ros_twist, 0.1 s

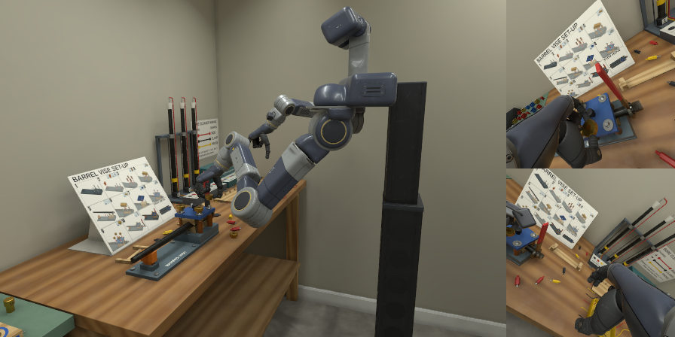R 443 -185 275, 0 -1 -100, 100 0 0, 69, tips 15 5 125, 24 89 126, 6 89 126, -10 40 66, -21 39 59. L 530 95 151, -1 1 -100, -97 -25 0, 14, tips 17 -26 107, 18 -65 108, 7 -45 63, -10 -42 57, -22 -42 51. Base. Camera -58 1120 501, 37 -91 -20, -93 -37 -2

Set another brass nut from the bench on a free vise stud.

right_twist: {linear: {x: 0.000, y: 0.000, z: 0.000}, angular: {x: 0.00, y: 0.00, z: 0.00}}
right_gripper: {position: 0.069}
right_thumb: {thumb_x: 0.000, thumb_y: 0.000, thumb_z: 0.000}
right_index: {index_x: 0.000, index_y: 0.000, index_z: 0.000}
right_middle: {middle_x: 0.000, middle_y: 0.000, middle_z: 0.000}
right_ring: {ring_x: 0.000, ring_y: 0.000, ring_z: 0.000}
right_little: {little_x: 0.000, little_y: 0.000, little_z: 0.000}
left_twist: {linear: {x: 0.224, y: -0.050, z: -0.003}, angular: {x: 0.02, y: -0.04, z: 0.14}}
left_gripper: {position: 0.000}
left_thumb: {thumb_x: 0.000, thumb_y: 0.000, thumb_z: 0.000}
left_index: {index_x: 0.000, index_y: 0.000, index_z: 0.000}
left_middle: {middle_x: 0.000, middle_y: 0.000, middle_z: 0.000}
left_ring: {ring_x: 0.000, ring_y: 0.000, ring_z: 0.000}
left_little: {little_x: 0.000, little_y: 0.000, little_z: 0.000}
cmd_vel: {linear: {x: 0.000, y: 0.000}, angular: {z: 0.00}}
